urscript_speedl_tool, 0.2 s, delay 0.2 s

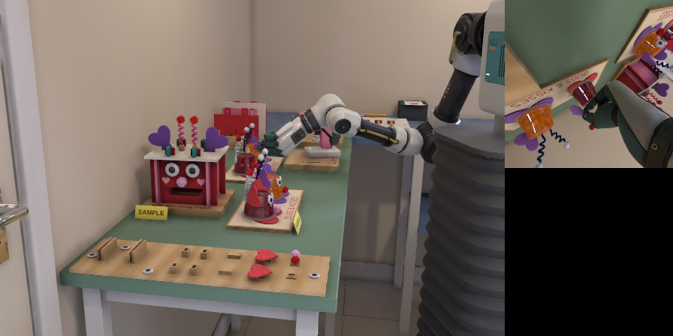R 28 351 1512, -82 19 54, -35 57 -74, 0, tips 15 42 124, 16 54 126, 6 44 67, -9 40 59, -21 40 54. Base. Camera 434, 0 27 96, 100 0 0

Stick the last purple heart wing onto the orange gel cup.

speedl(in_tool([-0.022, -0.056, 0.086, -0.06, 0.67, 1.32]), a=5)
rq_move(255)
set_thumb([0.000, 0.000, 0.000])
set_index([0.000, 0.000, 0.000])
set_middle([0.000, 0.000, -0.005])
set_ring([-0.005, 0.004, -0.002])
set_little([0.000, 0.000, 0.000])
set_base([0.000, 0.000, 0.00])
